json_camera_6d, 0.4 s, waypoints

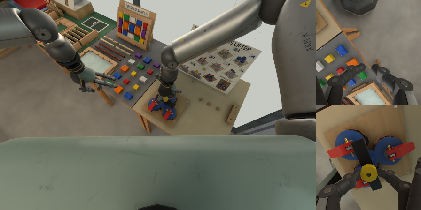R 45 -39 693, 0 42 91, 77 -58 27, 27, tips 0 -22 145, 23 94 136, 0 22 146, -23 97 135. L -314 -80 598, 0 43 90, -95 28 -13, 10, tips 0 15 145, 23 -102 129, 0 -13 146, -23 -102 129. Base. Camera 730, 0 -42 -91
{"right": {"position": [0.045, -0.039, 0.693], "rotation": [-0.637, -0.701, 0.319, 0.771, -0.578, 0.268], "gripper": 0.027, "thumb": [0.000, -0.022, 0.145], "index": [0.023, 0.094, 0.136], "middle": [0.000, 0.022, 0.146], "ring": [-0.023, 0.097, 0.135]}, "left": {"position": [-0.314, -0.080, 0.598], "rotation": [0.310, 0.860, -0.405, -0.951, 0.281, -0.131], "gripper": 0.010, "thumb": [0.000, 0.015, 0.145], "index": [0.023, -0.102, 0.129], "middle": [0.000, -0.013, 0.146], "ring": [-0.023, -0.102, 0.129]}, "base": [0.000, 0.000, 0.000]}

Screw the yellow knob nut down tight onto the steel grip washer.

{"right": {"position": [0.044, -0.038, 0.692], "rotation": [0.248, -0.880, 0.406, 0.969, 0.225, -0.105], "gripper": 0.012, "thumb": [0.000, -0.014, 0.142], "index": [0.023, 0.085, 0.142], "middle": [0.000, 0.007, 0.142], "ring": [-0.023, 0.085, 0.141]}, "left": {"position": [-0.315, -0.080, 0.597], "rotation": [0.310, 0.861, -0.404, -0.951, 0.280, -0.132], "gripper": 0.010, "thumb": [0.000, 0.015, 0.144], "index": [0.023, -0.103, 0.129], "middle": [0.000, -0.013, 0.146], "ring": [-0.023, -0.102, 0.129]}, "base": [0.000, 0.000, 0.000]}
